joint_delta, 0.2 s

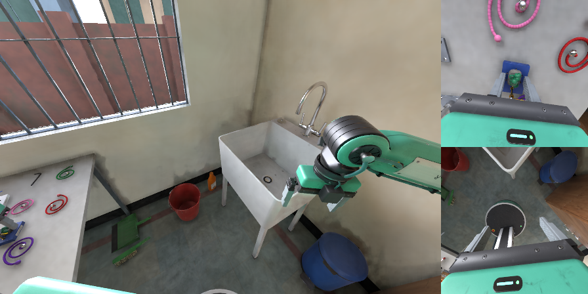R joints 88 52 -69 137 -77 104 -94, 377 -195 302, 0 0 -100, 0 -100 0, 110. L joints 75 91 -113 51 116 -62 -16, 289 908 35, 0 0 -100, 53 -85 0, 40. Torso joints 622. Base. Camera 139 13 665, 77 9 -63, 12 -99 0

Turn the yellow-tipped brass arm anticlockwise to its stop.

R500500500501500500500500 L511513519514472482511500
